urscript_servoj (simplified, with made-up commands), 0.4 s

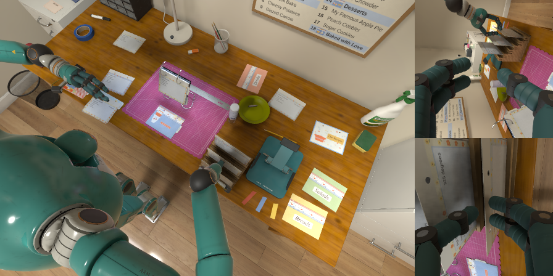R joints 27 103 -42 132 -115 51 57, 360 -395 146, 37 -1 -93, -93 4 -37, 11, tips 0 -15 145, 12 14 147, -12 13 146. L joints 54 82 -46 134 -37 27 127, 332 57 353, 6 -96 -28, -11 28 -95, 30, tips 0 24 146, 12 -23 147, -12 -23 147. Torso joints 485. Base. Camera 218 -458 948, 28 20 -94, 55 -83 -1
right: servoj([0.4767, 1.8018, -0.7249, 2.3003, -2.0008, 0.8873, 1.0001])
right: rq_move(233)
right: set_thumb([0.000, -0.015, 0.145])
right: set_index([0.012, 0.014, 0.147])
right: set_middle([-0.012, 0.013, 0.146])
left: servoj([0.9360, 1.4378, -0.8096, 2.3314, -0.6531, 0.4689, 2.2093])
left: rq_move(194)
left: set_thumb([0.000, 0.024, 0.146])
left: set_index([0.012, -0.023, 0.147])
left: set_middle([-0.012, -0.023, 0.147])
set_torso([0.485])
set_base([0.000, 0.000, 0.0000])

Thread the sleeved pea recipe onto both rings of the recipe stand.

right: servoj([0.4558, 1.7615, -0.7407, 2.2850, -2.0591, 0.8860, 1.0167])
right: rq_move(231)
right: set_thumb([0.000, -0.015, 0.146])
right: set_middle([-0.012, 0.014, 0.147])
left: servoj([0.9378, 1.4387, -0.8087, 2.3315, -0.6518, 0.4695, 2.2105])
left: rq_move(195)
left: set_index([0.012, -0.022, 0.147])
set_base([0.000, 0.000, -0.0001])
